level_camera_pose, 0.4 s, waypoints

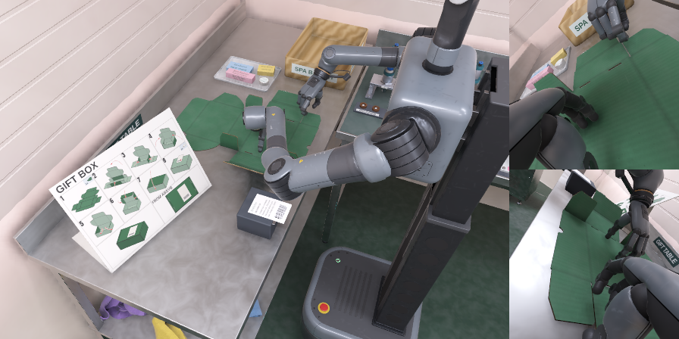R 210 1083 1302, -8 99 -7, -73 -11 -68, 28, tips 17 16 108, 27 77 109, 6 43 75, -13 40 67. L 26 1082 1143, -1 100 2, -13 1 -99, 80, tips 16 4 124, 28 -92 125, 6 -93 124, -17 -95 121. Base. Camera 1099, 0 74 67, 100 0 0
R553771575492599493427489432028t500500500i500500500m500500500r500500500 L506771536499600502487501401080t500500500i500500500m500500500r500500500 B500500500

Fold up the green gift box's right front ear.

R552776575493599492427490432028r500499500 L506775535500600501487501401065t501491501i500502500m500500501
